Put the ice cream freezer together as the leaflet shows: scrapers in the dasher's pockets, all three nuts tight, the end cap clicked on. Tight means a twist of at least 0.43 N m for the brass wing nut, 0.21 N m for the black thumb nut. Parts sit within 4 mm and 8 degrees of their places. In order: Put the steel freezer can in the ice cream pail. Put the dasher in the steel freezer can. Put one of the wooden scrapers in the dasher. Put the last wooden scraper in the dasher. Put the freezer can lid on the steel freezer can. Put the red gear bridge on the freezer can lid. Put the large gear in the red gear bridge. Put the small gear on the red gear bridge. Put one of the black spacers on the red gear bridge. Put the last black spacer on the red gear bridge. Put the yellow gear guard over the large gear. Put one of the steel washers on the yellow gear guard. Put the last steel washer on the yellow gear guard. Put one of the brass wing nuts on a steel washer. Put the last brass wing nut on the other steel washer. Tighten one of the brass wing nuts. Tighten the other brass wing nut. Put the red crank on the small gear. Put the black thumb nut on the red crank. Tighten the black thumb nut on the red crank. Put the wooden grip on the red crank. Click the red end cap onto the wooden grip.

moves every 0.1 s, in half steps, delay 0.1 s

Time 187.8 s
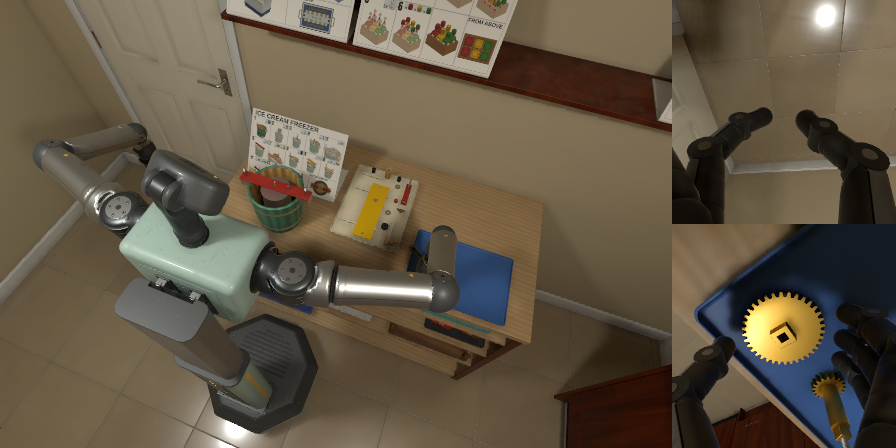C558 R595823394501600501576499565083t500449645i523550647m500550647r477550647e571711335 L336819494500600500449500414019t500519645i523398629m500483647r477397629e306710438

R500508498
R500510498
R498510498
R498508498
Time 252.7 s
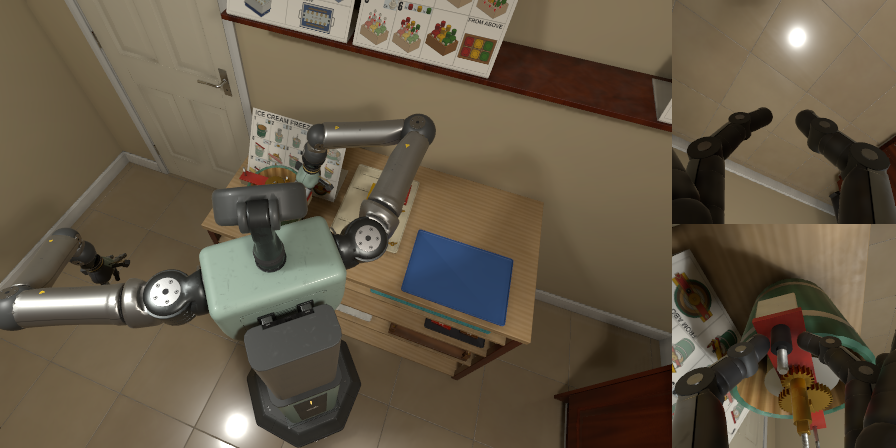C558 R485775459482598507448497414026t500477645i523596635m500521647r477592637e568685442 L316819387499600500517500401019t500519645i523398629m500483647r477397629e330709324

Rr500508494
Rr500506495
hold
hold
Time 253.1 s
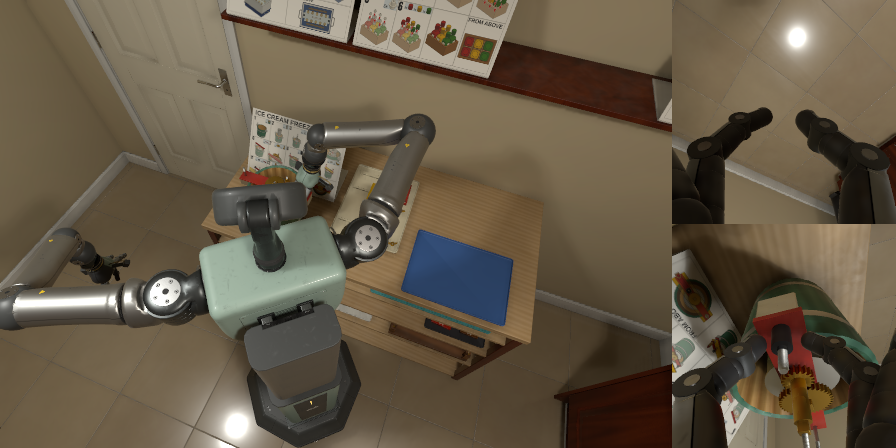C558 R485775459482598507448497414028t500476645i523596635m500522646r477602630e568685442 L316819387499600500517500401019t500519645i523398629m500483647r477397629e330709324

R504468500
R508438500500496500500r500502498
R534434502498484498500e524470476
R564446507496470494500e536474468
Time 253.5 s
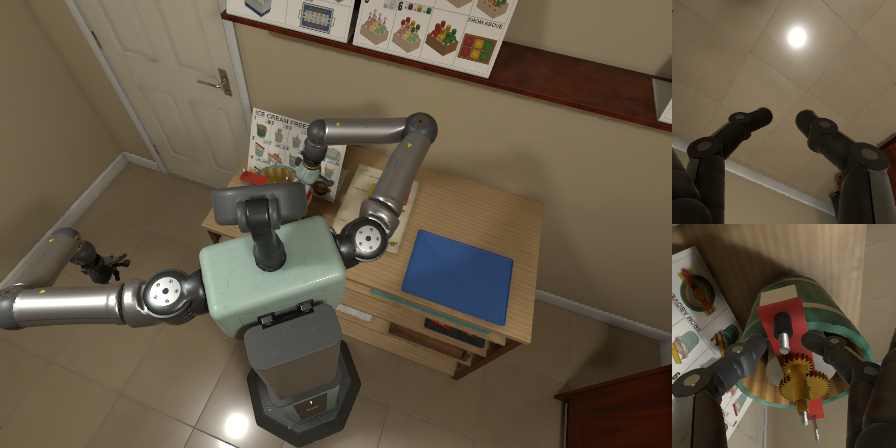C558 R486767459482598506451497413029t500476645i523596635m500522646r477598633e571681439 L316819387500600500517500401019t500519645i523398629m500483647r477397629e330709324

R584472523494462490500r500502498e532476470
R592500537494458488500e520486480
R589520549496456486500e510498494
R579534553498456488500r500503498e498506504
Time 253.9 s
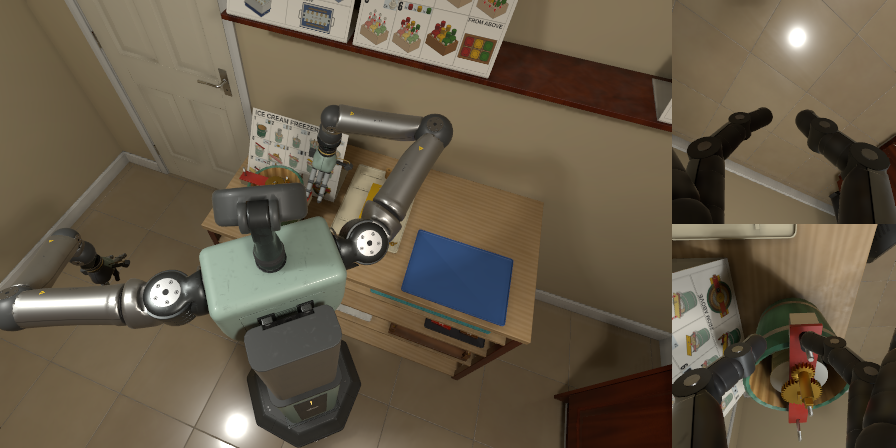C558 R504763465489599499478496402029t500476645i523596635m500522646r477597634e577678434 L316819387499600500517500401019t500519645i523398629m500483647r477397629e330709324

R575540555500454488500
R573544553502454486500r500504497
R573546553504456486500r500505496
R575548553504456486500
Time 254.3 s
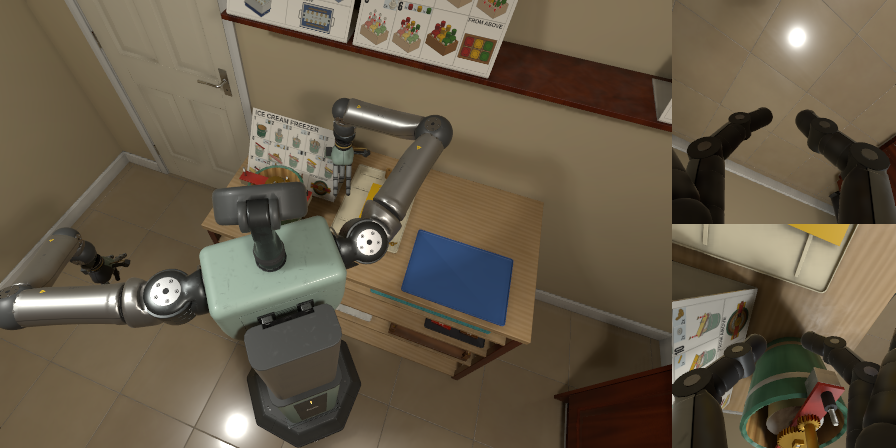C558 R521772478500600496512496401029t500476645i523596635m500522646r477600632e576681436 L316819387499600500517500401019t500519645i523398629m500483647r477397629e330709324

R575546551506456488500
R577546551506454488500
R577542549506456490500
R581542549508456490500
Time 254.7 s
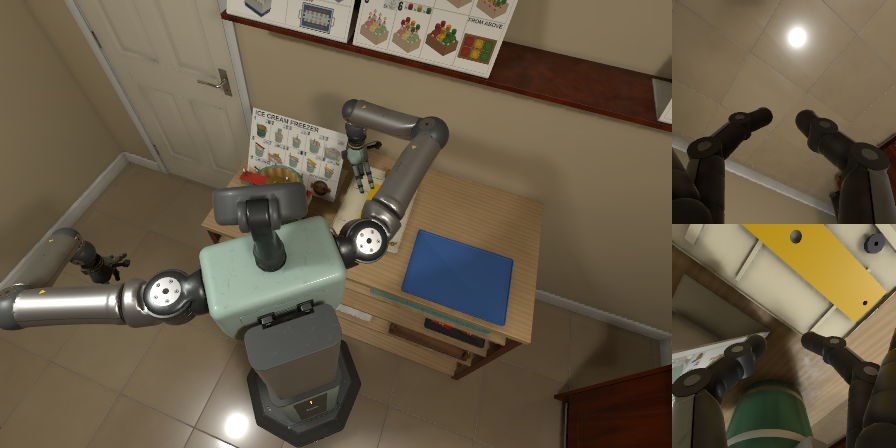C558 R537782490509600500544496411029t500476645i523596635m500522646r477603629e575684437 L316819387499600500517500401019t500519645i523398629m500483647r477397629e330709324

R581538545510456490500e524540496
R583538541510456490500e534552490
R586538539512456492500e540552481
R588538537512454492500e544556475
